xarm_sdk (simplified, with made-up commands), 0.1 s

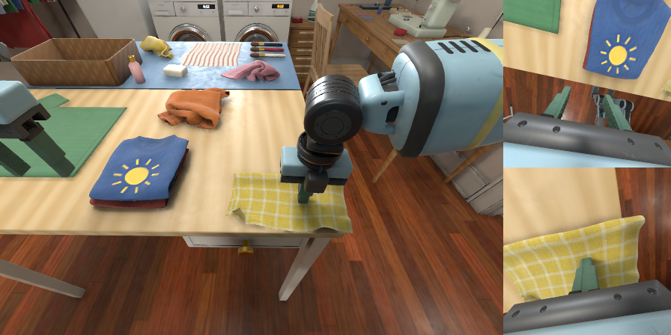R 473 -104 814, 1 -1 -100, -6 -100 1, 0. L 429 318 948, 0 0 -100, 0 -100 0, 60. Base. Camera 232 1 1172, 67 1 -74, 2 -100 0
right.set_servo_cartesian([472.5, -103.5, 813.6, 179.4, -0.4, -3.2])
right.set_gripper_position(0)
left.set_servo_cartesian([429.2, 318.2, 947.7, -179.9, 0.3, -0.1])
left.set_gripper_position(460)
base.move(0.0, 0.0, 0.0)

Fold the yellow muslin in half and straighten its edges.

right.set_servo_cartesian([472.1, -108.7, 812.6, 179.2, -0.3, -3.2])
left.set_servo_cartesian([429.3, 318.2, 947.7, -179.9, 0.3, -0.1])
base.move(0.0, 0.1, 0.0)
